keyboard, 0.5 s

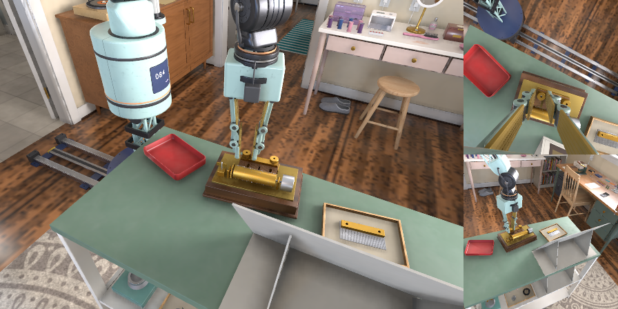R 59 477 584, 0 100 0, 99 0 -11, 29. Base. Camera 576, 3 65 76, 100 -4 0

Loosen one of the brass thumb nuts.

> e44
